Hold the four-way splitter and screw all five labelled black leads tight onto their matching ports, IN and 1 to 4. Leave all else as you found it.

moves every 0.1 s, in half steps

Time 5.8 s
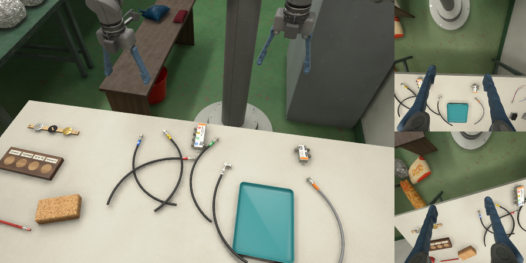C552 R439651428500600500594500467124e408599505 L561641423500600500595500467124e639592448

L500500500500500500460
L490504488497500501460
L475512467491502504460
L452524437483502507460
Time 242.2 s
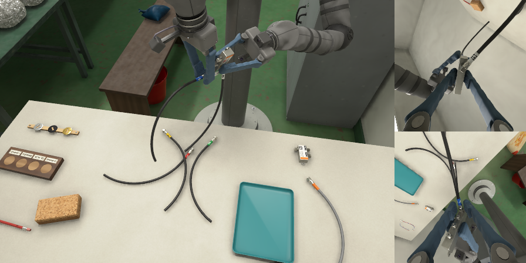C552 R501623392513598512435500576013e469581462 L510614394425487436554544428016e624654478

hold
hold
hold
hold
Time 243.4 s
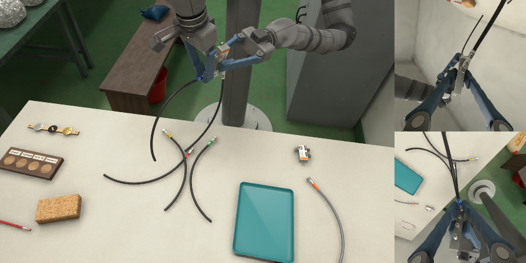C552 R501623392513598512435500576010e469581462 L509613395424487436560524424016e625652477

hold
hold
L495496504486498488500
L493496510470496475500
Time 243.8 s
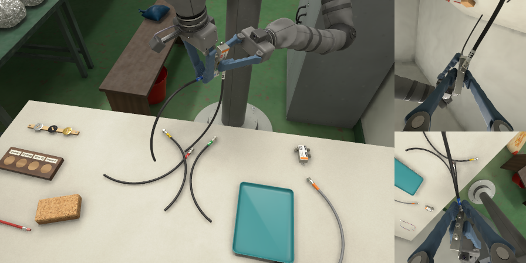C552 R501623392513598512435500576010e469581462 L508613396424487436561521424016e625652477

L488496514458494465500
L487498516453492460500
L487500516451492459500
L488500514452494462500
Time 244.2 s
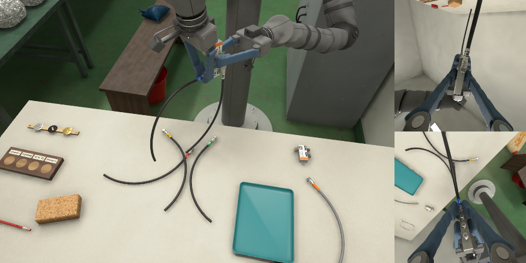C552 R501623392513598512435500576010e469581462 L506613398425487436566489425016e626650475

L492500512464496470500
L495500506
hold
hold
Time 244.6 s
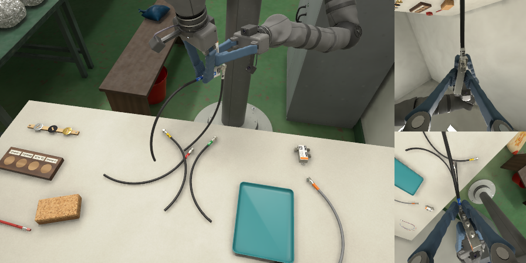C552 R502622392513598512436500576010e469581462 L506613399424487436565473428016e627648473

hold
hold
L495502504484498487500
L493504510468494475500
L489506512454492463500
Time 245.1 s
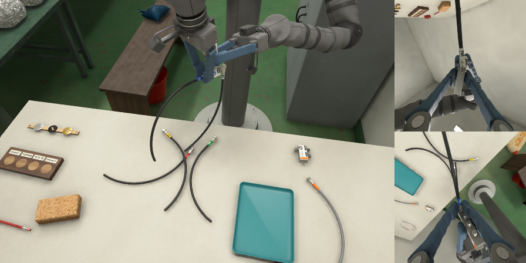C552 R501623392513598512435500576010e469581462 L505614400424487436563463432016e627648473

L489508512452492462500
L491506509464494470500
L495502504478498482500
hold
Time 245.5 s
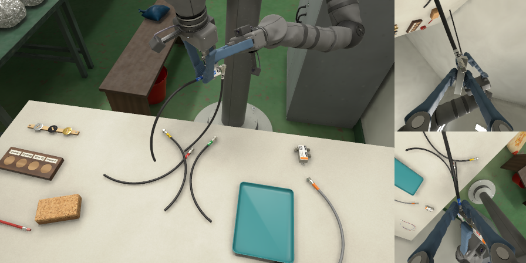C552 R502623392513598512435500576010e469581462 L503615401424487436558442443016e628646471

hold
hold
hold
R499502502499500502510
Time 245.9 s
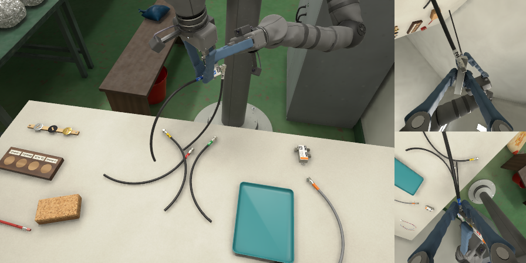C552 R502623392513598512436500576010e469581462 L503615401424487437557441443016e629646471

R499502502499500502508
hold
hold
R500502500
hold
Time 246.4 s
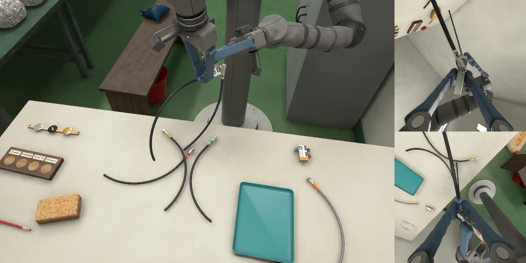C552 R501622392513599511436500577010e469581462 L503615401424487437557441443016e629646471

hold
hold
L499502502
hold
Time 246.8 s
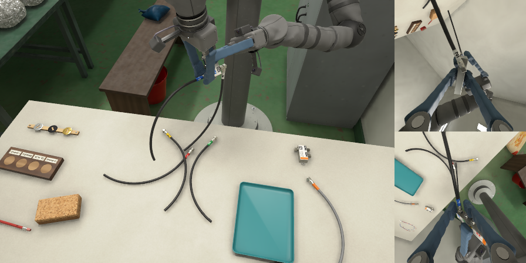C552 R501623392513599511436500577018e469582462 L504614401424487437557441443016e629646471

L504498497516502513500
L510492489544506536500e494514512
R499500502 L519488481571512559500
L523488473588514575500
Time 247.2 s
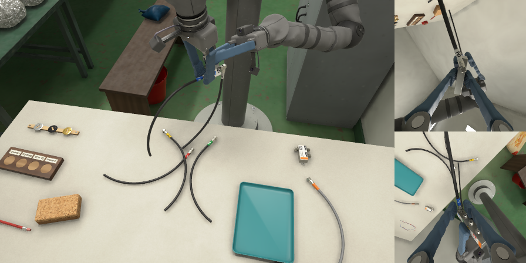C552 R501623392513599511436500576018e469581462 L505614400424487436563459434016e628647472

R499500502502500501500 L526494471595516583500
L527500469598516584500
L523502473584514573500
R500500500 L516502481556508549500
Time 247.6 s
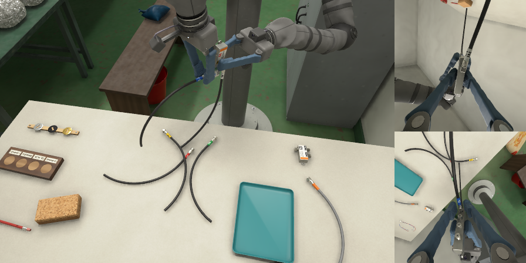C552 R501623393512599512436499576018e469581462 L509613395424487436560523424016e625652477

hold
hold
hold
L500500500502500501500
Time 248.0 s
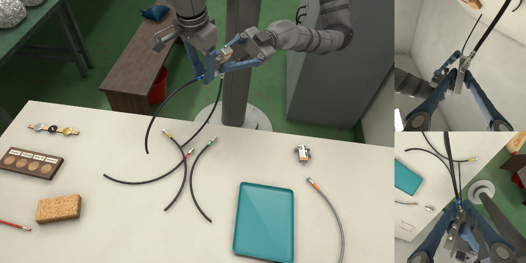C552 R501623393512599512436499576018e469581462 L510613394425486436556539427016e624654478

hold
L500500500
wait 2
R500500500500500500482
hold
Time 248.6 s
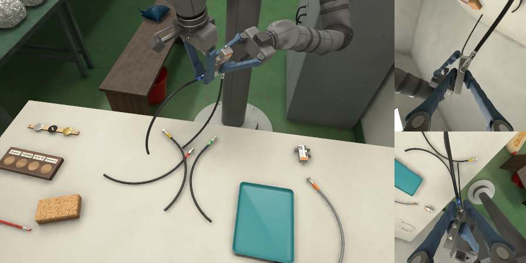C552 R501623393512599512436499576018e469581462 L510613394425487436556539427016e624654478

hold
hold
hold
L500500500500500500500
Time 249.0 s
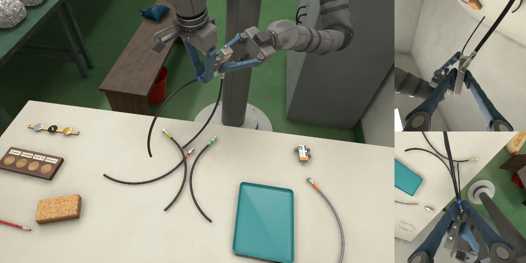C552 R501623392512599512436499576010e469581461 L509613394424487436555539427016e624654478

hold
hold
L499500502492500494500
L495498506478496482500
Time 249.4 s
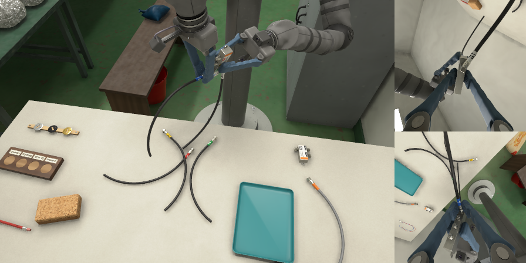C552 R501623393512599512436499577010e469581462 L509613394424487436556537426016e624654478

L492496512465494471500
L488496514457492462500
L487496516451492459500
L487498516450492458500
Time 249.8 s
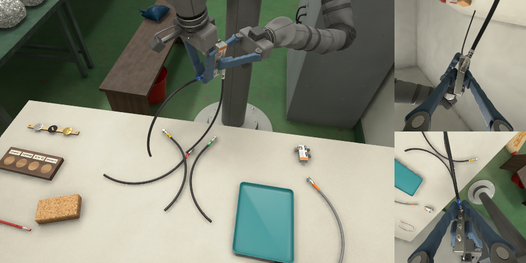C552 R501623393512599512436499576010e469581462 L508613397425487436564510423016e625652477

L489500512458494465500
L494500508472496476500
hold
L499500502494500495500
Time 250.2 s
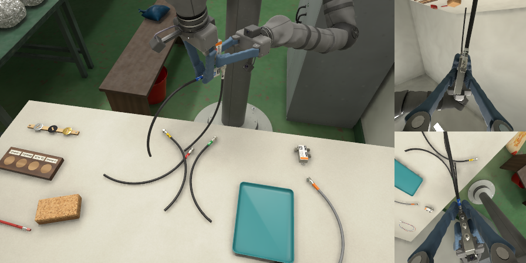C552 R501623392512599512436499577010e469581462 L507613398424486436565490425016e626651475

hold
hold
hold
L495502504486498488500
L492504507471496474500e510484485
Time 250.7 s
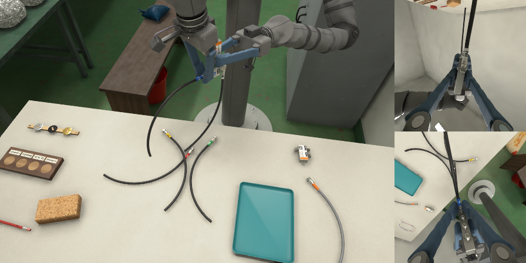C552 R501623392512599512436499577010e469581462 L506613398424487436565488425016e626650475

L489506512458492463500e515478481
L488506514451492459500
L489508512450492458500
L489510512451492459500
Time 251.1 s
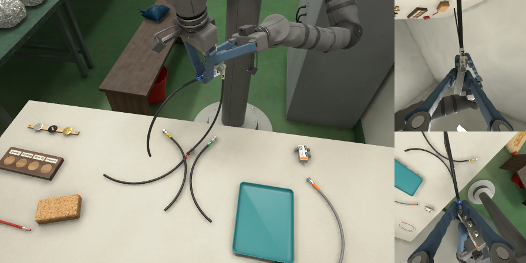C552 R501623392512599512436499577010e469581462 L505614400424486436563459434016e628648472

L492508507465494468500
hold
hold
hold
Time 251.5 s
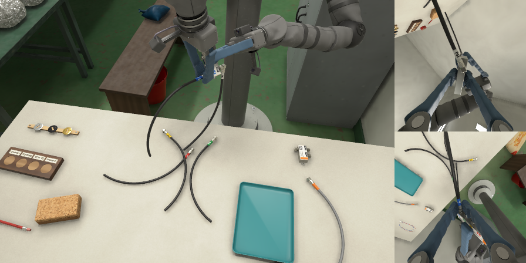C552 R501623392512599512436499577010e469581462 L503615401424487436558442443016e629646471

hold
hold
R500498500500498500510
R500498500500498500508
hold
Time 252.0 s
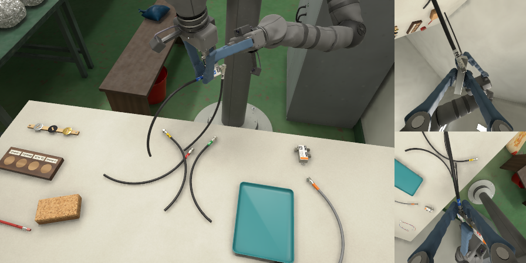C552 R501623392512599512435499576018e469581461 L504615401424487436558441443016e629645470

hold
L499498502
hold
L500498500504502505500
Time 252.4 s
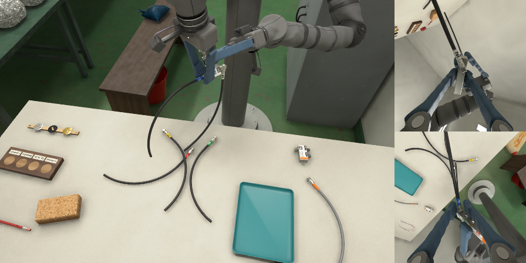C552 R501623392512599512435499576018e469581461 L504615401424487436558441443016e629645470

L508494493527506525500
L515490485557510550500
R500500500498500499500 L521488477581514569500
L525490473594516580500
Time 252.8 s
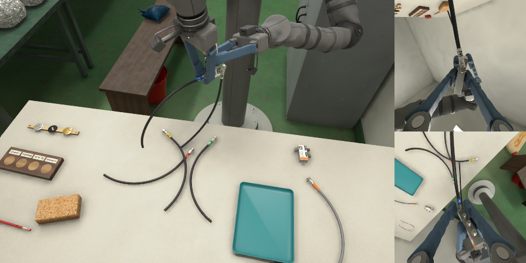C552 R501623392512599512435499576018e469581461 L505613399424487437564474428016e628648473

L527496469599516583500
L527502469596514581500
L519502476570510561500
hold
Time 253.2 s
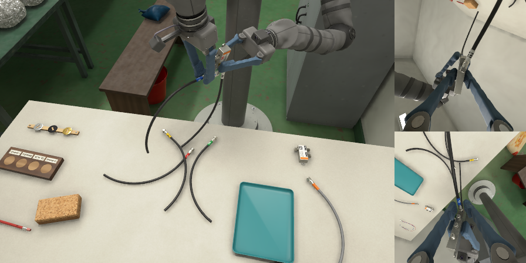C552 R501623392513599511435500576018e469582462 L509614395424487436557534425016e625653477

hold
L501500498506500505500
hold
hold
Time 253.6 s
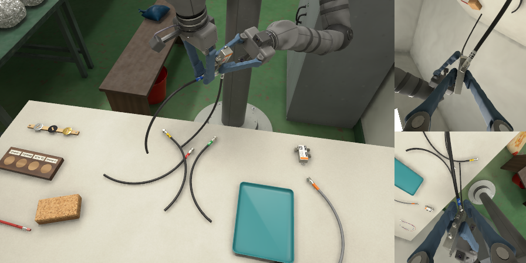C552 R501623392513599511435500576018e469582462 L509614394425487436556539427016e623654478

hold
R500500500500500500482
hold
hold
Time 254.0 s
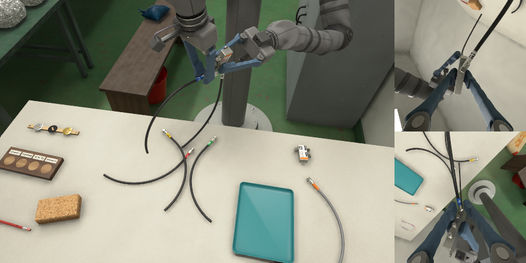C552 R501623392513599511435500576018e469582462 L509614394425487436556539427016e623654478

hold
hold
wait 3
L499500502498500499500
L497498505486498488500
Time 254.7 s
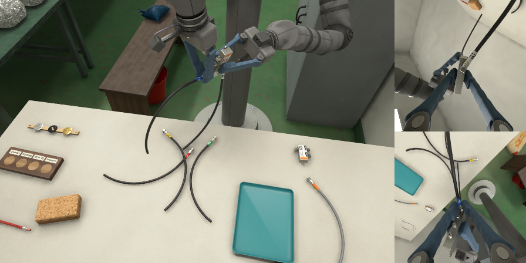C552 R501623392513599511435500576010e469582462 L509614394425487436556539427016e623654478

L494496511472496476500
L490494515459494465500
L489494517453494460500
L489496517450494458500e521476477
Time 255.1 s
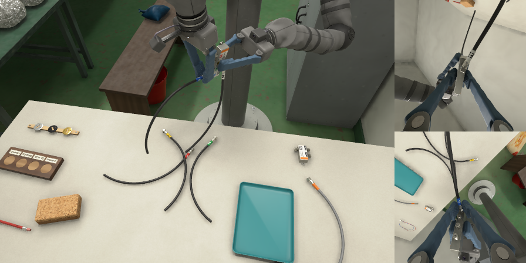C552 R501623392513599511435500576010e469582462 L508613396425487436562518424016e624653477

L489498517451494459500e520476479
L492500512464496470500e515482483
Le510488489
L498500504
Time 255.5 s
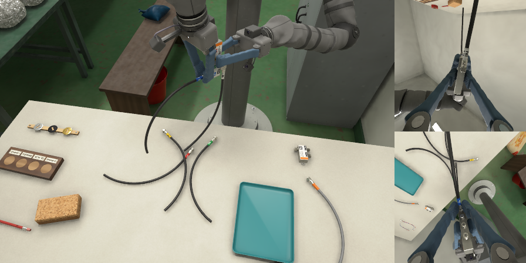C552 R501623392513599511435500576010e469582462 L507613398424487436565491425016e626650475

hold
hold
hold
L497500505486498488500
L493502510470494475500
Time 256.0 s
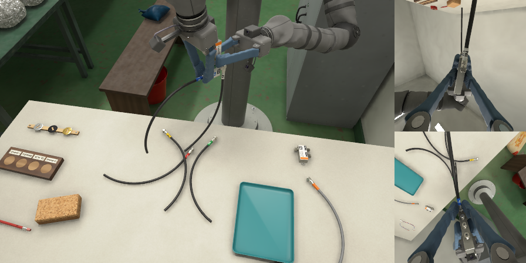C552 R501623392513599511435500576010e469582462 L506613398424487436565488425016e627650474

L489504512458492465500
L488506514451492459500
L488506514450492458500
L491508513451492459500
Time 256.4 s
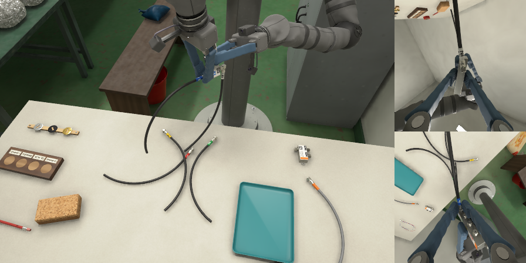C552 R501623392513599511435500576010e469582462 L504614400424487436563459434016e627648473

L493506510464494470500
hold
hold
hold
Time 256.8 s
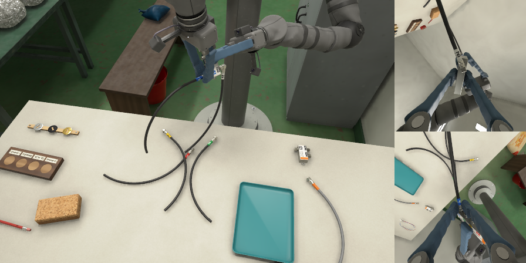C552 R501623392513599511435500576010e468582462 L503615401424486436558442443016e628646471

L502500501499500497500
hold
hold
hold
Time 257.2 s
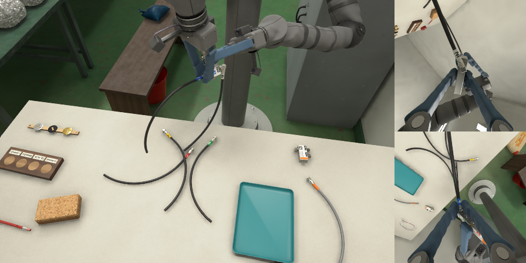C552 R501623392513598511435500576010e468582462 L503615401424487437558442443016e628646471

R498500499501500503510
R498500499501500503508
hold
hold
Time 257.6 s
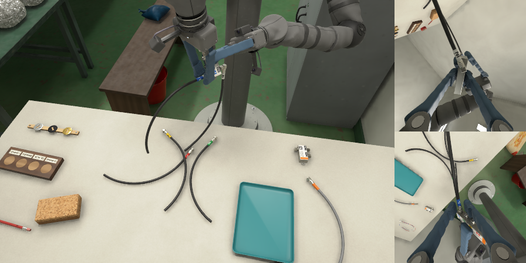C552 R501623392512599512435499576020e469581462 L504615401424487436557441443016e629646471

hold
hold
L501498498504500505500
L506494492529504526500
